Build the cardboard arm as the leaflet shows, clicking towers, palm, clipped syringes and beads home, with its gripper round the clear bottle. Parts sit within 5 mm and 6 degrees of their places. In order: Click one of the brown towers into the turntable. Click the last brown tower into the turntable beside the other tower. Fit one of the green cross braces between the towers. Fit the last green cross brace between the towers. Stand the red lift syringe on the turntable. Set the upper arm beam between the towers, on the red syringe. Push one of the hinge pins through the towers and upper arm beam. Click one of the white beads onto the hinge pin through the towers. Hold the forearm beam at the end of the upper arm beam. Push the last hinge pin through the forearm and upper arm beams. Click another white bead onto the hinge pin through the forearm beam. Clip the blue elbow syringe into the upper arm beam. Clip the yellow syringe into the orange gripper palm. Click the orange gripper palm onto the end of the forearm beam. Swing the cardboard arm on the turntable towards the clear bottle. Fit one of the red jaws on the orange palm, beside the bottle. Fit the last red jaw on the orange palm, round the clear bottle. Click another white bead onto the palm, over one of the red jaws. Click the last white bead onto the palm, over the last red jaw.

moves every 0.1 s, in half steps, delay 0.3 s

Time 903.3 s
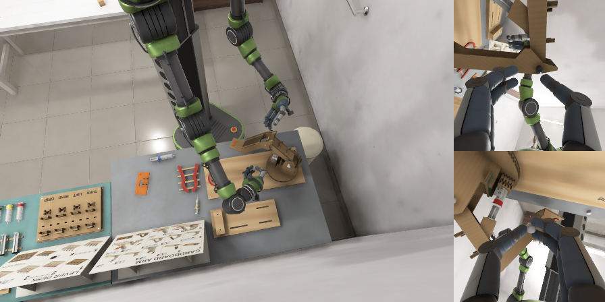C569 R526779341519555581407538496005t500489645i512511647m488510646e464720366 L545763388459500409545413480032t500525645i512475646m488476646e510739500

R514424526569528498500 Lt500497500i500502500m500502500
R513428525566526498500 Lt500500501m500501501
R509448519547518499500 Lt500497499m500502500
Lt500501500m500501500
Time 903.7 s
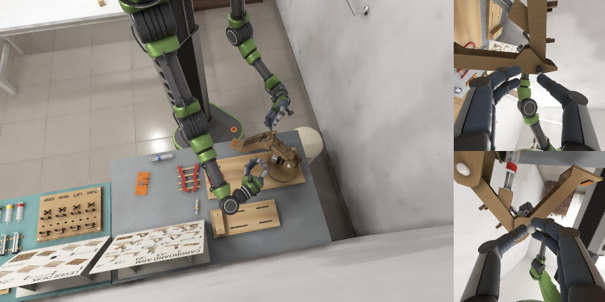C569 R529765345534520592409533526005t500489645i512511647m488510646e462723369 L545763388459500409545413480026t500522645i512478646m488479646e510739500

Lt500501500
hold
hold
hold
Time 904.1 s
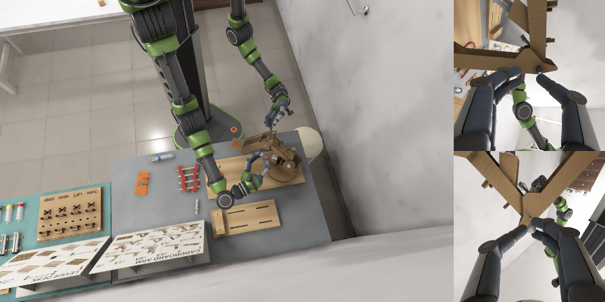C569 R531758347541501591412527539005t500489645i512511647m488510646e459726374 L545763388459500409545413480024t500521645i512479646m488480646e510739500

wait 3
R499498504 L499498504
R500498506
hold
L500498503
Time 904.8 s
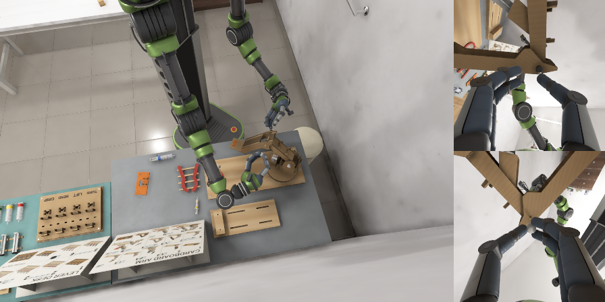C569 R531758347541501591412527539005t500489645i512511647m488510646e459726374 L545763388459500409545413480024t500521645i512479646m488480646e510739500

Ri500491496
hold
hold
R506496517 L492498488
R514496532 L486498474
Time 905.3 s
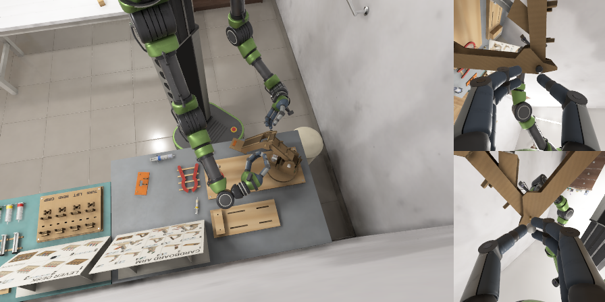C569 R531758347541501591412527539005t500489645i512511646m488510646e459726375 L545763388459500409545413480024t500521645i512479646m488480646e510739500

R518496540 L484498470
R514496535 L486498477
R508496524 L491498486
hold
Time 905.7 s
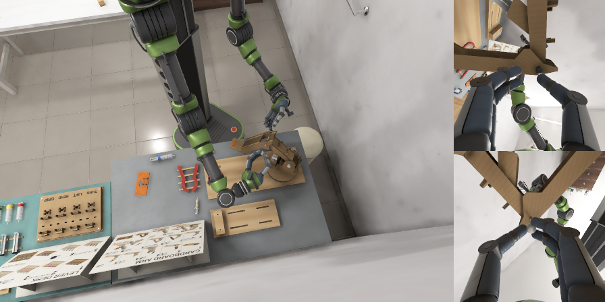C569 R532758350541501591412527539005t500489645i512511646m488510646e459728378 L544763385459500409545413480024t500521645i512479646m488480646e511739499

hold
hold
hold
hold
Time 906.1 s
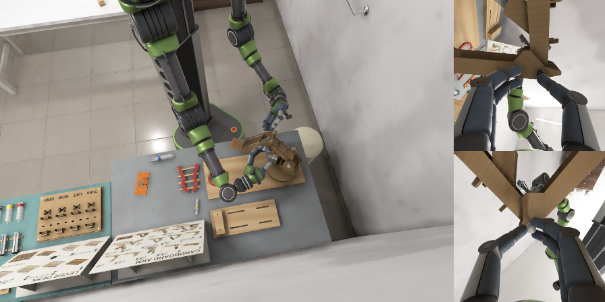C569 R534758353541501591412527539005t500489645i512511646m488510646e458730381 L543763382459500409545413480024t500521645i512479646m488480646e511739498

hold
R503500506
R505502510
R505502513
R505500513
R502498510
hold
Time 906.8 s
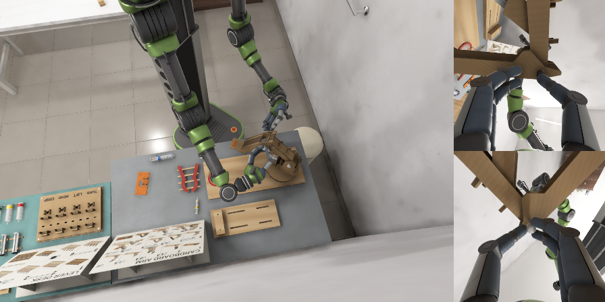C569 R534758354541501591412527539005t500489645i512511646m488510646e458730381 L543763382459500409545413480024t500521645i512479646m488480646e511739498

hold
hold
hold
hold
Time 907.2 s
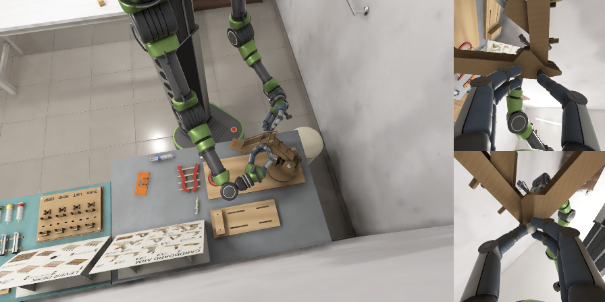C569 R535758355541501591412527539005t500489645i512511646m488510646e458730382 L543763382459500409545413480024t500521645i512479646m488480646e511739498

hold
R502498507
R503498508
R503498511
R502498510
R500498508t500507498m500492497
R500498506
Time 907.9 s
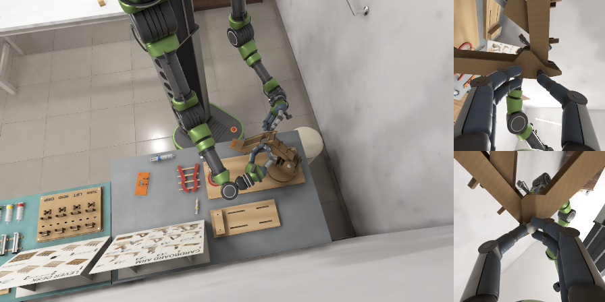C569 R535758356541501591412527539005t500489645i512511646m488510646e458730383 L543763382459500409545413480024t500521645i512479646m488480646e511739498

hold
hold
hold
hold
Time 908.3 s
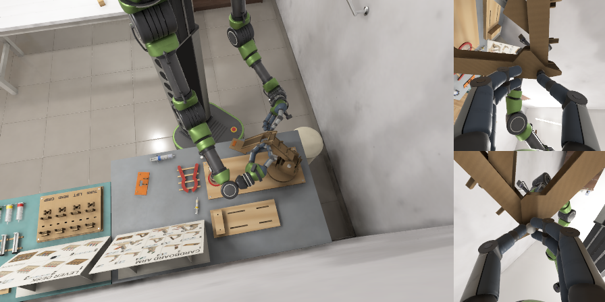C569 R535758356541501591412527539005t500488645i512510646m488509646e458731383 L543763382459499409545413481024t500521645i512479646m488480646e511739498

hold
Rt500504499i500496499m500497499
Rt500500499i500499500m500499500 Lt500500501
Rt500498500i500502500m500502500
Rt500497500i500503500m500503500
Rt500496500i500504500m500504500
Rt500493500i500508500m500508500
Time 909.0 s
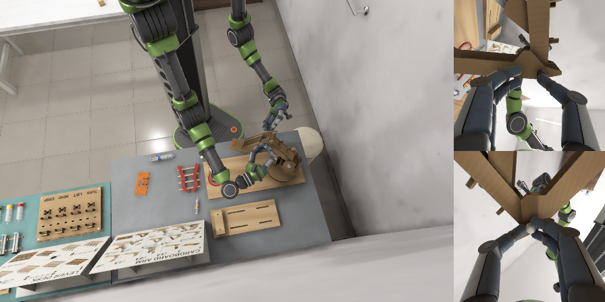C569 R535758356541501591412527539008t500486645i512511646m488511646e458731383 L543763382459499409545413481024t500521646i512479646m488480646e511739498

Rt500492500m500509500
Rm500509500
Rt500498500m500508501
Rt500501500i500502501
Rm500501501 Lt500501499
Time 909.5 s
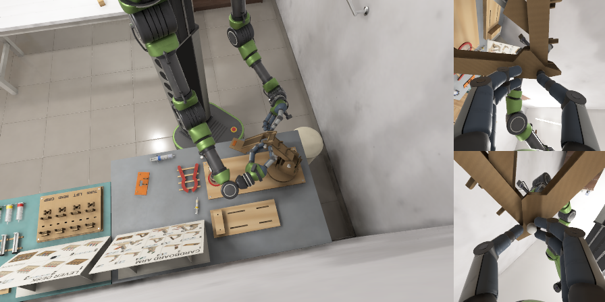C569 R536758356541501591412527539022t500479645i512518646m488518646e458731383 L543763382459499409545413481024t500521646i512479646m488480646e511739498

Ri500502501m500498500
Ri500502501m500497500
Rm500497500
hold
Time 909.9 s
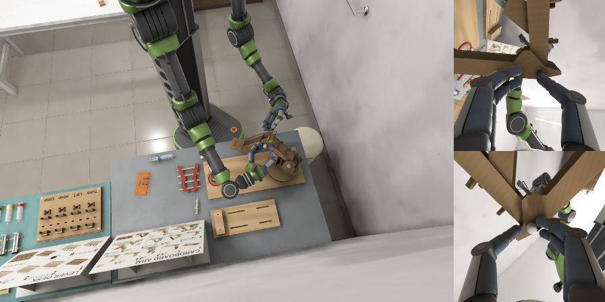C569 R536758356541501591412527539026t500479645i512519646m488523647e458731383 L543763382459499409545413481024t500521646i512479646m488480646e511739498

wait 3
Lt500500501
hold
hold
Lt500499500
hold
hold
R492498488 L506498517t500510500i500492500m500491500
R483502471499502501500 L513498531501502499500t500521500i500483501m500483501
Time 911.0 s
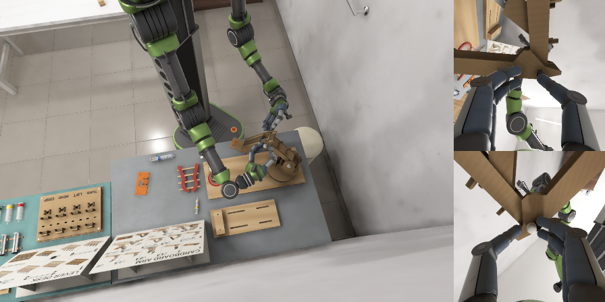C569 R535758356541501591412527539024t500479645i512520647m488520647e458731383 L543763382459499409545413481024t500521646i512479646m488480646e511739498

R465526452490508508500 L520488532509514490500t500526499i500476500m500476500
R451554444481516515500i500499500 L521478522519528479500t500526499i500473500m500473500
R439576439474520522500 L522468506530538470500t500523500i500474500m500474500
R432588441469524528500 L520464499538544467500
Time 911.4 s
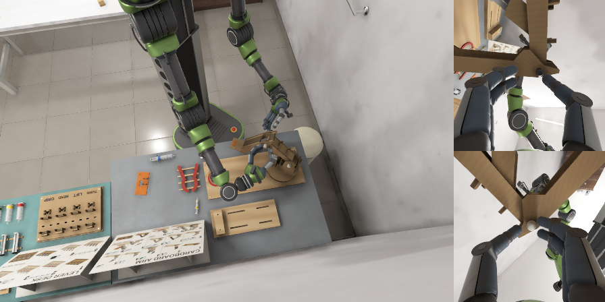C569 R533760352542503591412526540024t500479645i512521647m488520647e458729380 L545763386457502410543412478057t500539646i512465647m488465647e511739499

R428594443466524531500 L517458494544544464500t500508500m500491499
R425594443465524533500 L517452491545542462500
R422590443465522533500 L511446485545538460500
R419588443465520533500 L505442483546536458500m500499500
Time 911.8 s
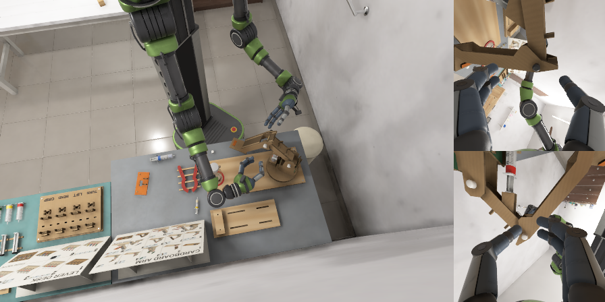C569 R523775341552524582415521548024t500479645i512520647m488520647e453730379 L547758386440527425519413454104t500561646i512440647m488440647e517738495

R415584445463518534500 L499442477547532457500
R411580443463516534500 L494444473550530457500
R407576445465514536500 L491450468550528457500
R403574447465514536500 L490456461552524458500
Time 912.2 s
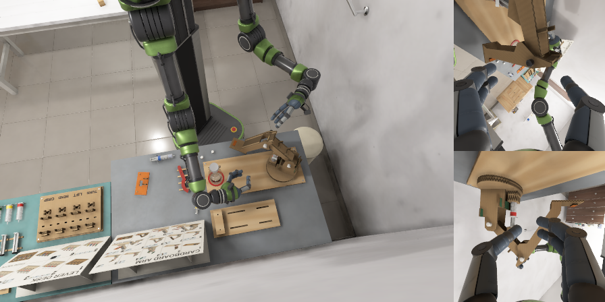C569 R509791331554549568418515555024t500479645i512520647m488520647e447731380 L549749383436559451487429431106t500562646i512439647m488439647e526734485

R400570450466514537500 L486466450553520456500
R399566451466512537500 L486478438555518458500
R402560454468510536500 L484496426553514459500
R409552458470508533500 L482508422549510464500
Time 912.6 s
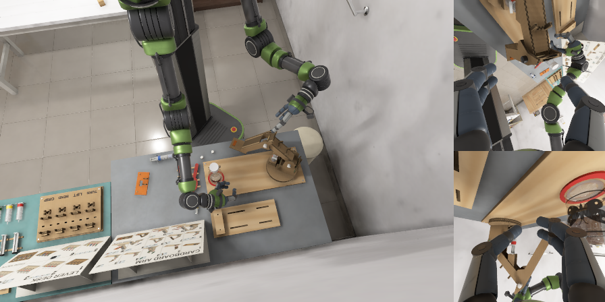C569 R493805321547572551420510559024t500479645i512520647m488520647e443732382 L547743377449584482461459418106t500562646i512439647m488439647e533726469

R436534472478506524500 L485510443534506474500
hold
L497500494
hold
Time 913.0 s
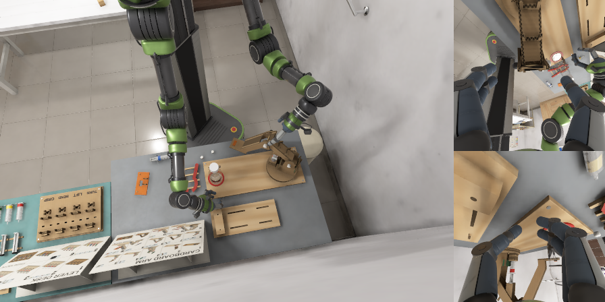C569 R477814312535587536422505562024t500479645i512520647m488520647e441733383 L545744365468594512450494414106t500562646i512439647m488439647e534713449

hold
R500498503
hold
hold
